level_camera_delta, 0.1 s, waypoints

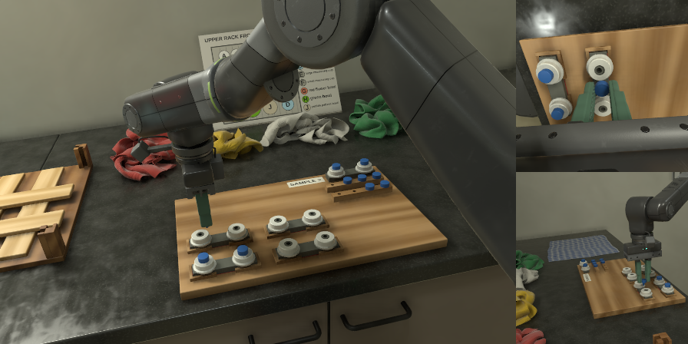R -131 434 648, 1 100 0, -20 0 98, 17. Base. Camera 1375, -4 48 88, 100 8 0

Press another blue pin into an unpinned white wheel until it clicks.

R487502494500500501483 B500500500
